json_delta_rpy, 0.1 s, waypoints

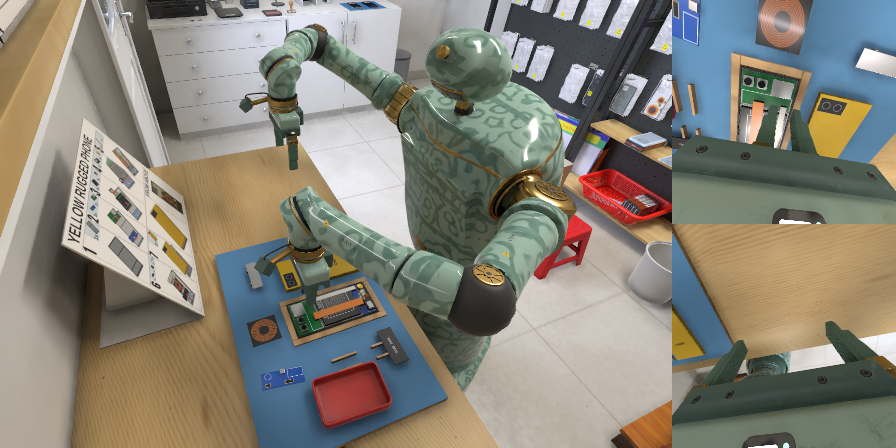R 467 -228 149, 0 0 -100, 0 -100 0, 110. L 540 144 53, 0 0 -100, 0 -100 0, 19. Base. Camera 686 597 667, -30 -68 -67, -92 38 3

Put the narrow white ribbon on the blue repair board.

{"right": {"position": {"x": -0.2, "y": -0.3, "z": -0.6}}, "left": {"position": {"x": 0.4, "y": 0.0, "z": -2.8}, "rotation": {"roll": 0.0, "pitch": 0.2, "yaw": 0.2}}, "base": {"forward": 0.2, "left": 0.0, "turn_left": 0.0}}
